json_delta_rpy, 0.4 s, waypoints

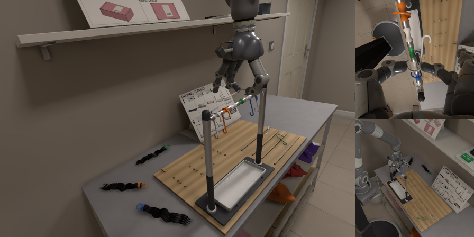R 436 -49 394, 0 -1 -100, 84 -54 0, 28, tips 0 -28 157, 30 100 174, 0 23 159, -30 100 174. Base. Camera 314 541 588, 49 -76 -42, -86 -49 -12

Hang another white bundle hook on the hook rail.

{"arm": {"position": {"x": 0.0, "y": -0.9, "z": -6.1}, "rotation": {"roll": 0.0, "pitch": 0.0, "yaw": 0.5}, "grip": 0.08, "thumb": {"thumb_x": 0.0, "thumb_y": 2.5, "thumb_z": -1.3}, "index": {"index_x": 0.0, "index_y": 0.2, "index_z": -0.2}, "middle": {"middle_x": 0.0, "middle_y": -3.8, "middle_z": -1.2}, "ring": {"ring_x": 0.0, "ring_y": -0.2, "ring_z": 0.1}}, "base": {"forward": -0.1, "left": 0.1, "turn_left": 0.0}}
